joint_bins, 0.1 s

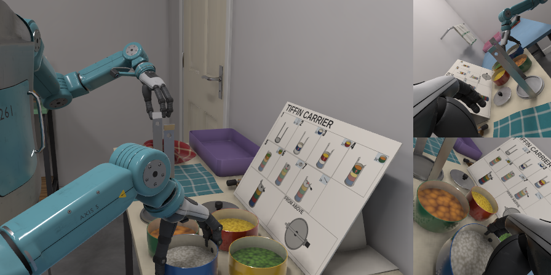R joints 28 35 -34 113 41 -71 4, 464 -155 844, -1 0 -100, 78 63 -1, 96, tips 16 -10 122, 21 108 121, 4 107 124. L joints 0 54 28 109 100 -83 -49, 399 385 986, 15 -21 -97, -54 80 -26, 60, tips 15 -9 125, 21 -84 125, 4 -84 125. Torso joints 307. Base. Camera 439 -757 1232, 9 96 -27, 100 -9 2

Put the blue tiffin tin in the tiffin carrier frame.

137 125 129 136 130 114 136 234 128 128 128 128 128 128 128 128 128 128 128 128 128 128 128 128 161 128 128 128 128 128 128 128 128 128 128 128 128 128
